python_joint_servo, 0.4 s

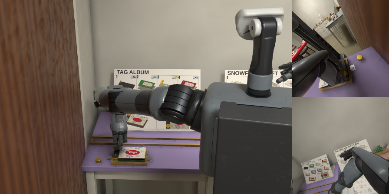R joints 17 45 7 127 -111 69 -113, 489 -93 1213, 12 86 -50, 99 -15 -1, 96, tips 17 -13 122, 29 106 123, 6 107 125, -18 107 121. L joints 41 64 -53 33 -91 106 -1, 437 546 854, 1 2 -100, 90 44 2, 18, tips 17 -29 124, 25 -64 125, 6 -64 125, -13 -40 66. Torso joints 703. Base. Camera -1015 39 1787, 88 23 -42, 25 -97 -1
right.servo_j([0.300, 0.784, 0.131, 2.224, -1.934, 1.197, -1.967])
right.gripper.move(0.096)
right.move_thumb(0.017, -0.013, 0.122)
right.move_index(0.029, 0.106, 0.123)
right.move_middle(0.006, 0.107, 0.125)
right.move_ring(-0.018, 0.107, 0.121)
left.servo_j([0.722, 1.121, -0.929, 0.575, -1.580, 1.855, -0.025])
left.gripper.move(0.018)
left.move_thumb(0.017, -0.029, 0.124)
left.move_index(0.025, -0.064, 0.125)
left.move_middle(0.006, -0.064, 0.125)
left.move_ring(-0.013, -0.040, 0.066)
torso.move(0.703)
base.move(0.000, 0.000, 0.000)

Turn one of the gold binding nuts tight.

right.servo_j([0.302, 0.784, 0.129, 2.223, -1.935, 1.197, -1.966])
left.servo_j([0.746, 1.246, -1.076, 0.966, -1.817, 1.753, -0.466])
left.gripper.move(0.001)
left.move_thumb(0.018, -0.042, 0.120)
left.move_index(0.025, -0.057, 0.123)
left.move_middle(0.006, -0.058, 0.123)
left.move_ring(-0.013, -0.040, 0.062)
